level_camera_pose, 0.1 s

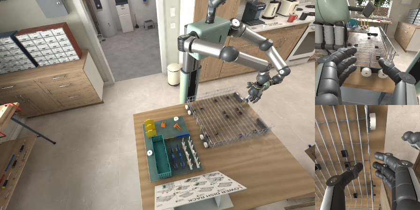R 672 913 790, -1 100 0, 97 1 23, 20, tips 0 -19 144, 23 23 146, 0 19 147, -23 24 146. L 725 890 895, -95 15 -27, -27 1 96, 48, tips 0 34 145, 23 -32 147, 0 -32 146, -23 -32 147. Base. Camera 1014, -7 75 66, 100 10 0
R668728447499600500597501523020t500500500i500500500m500500500r500500500 L681722474405515473473501596048t500500500i500500500m500500500r500500500 B500500500

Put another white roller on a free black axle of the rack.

R668725448499600500597501523022t500499500i500496501r500495501 L681723474405515473473501596049
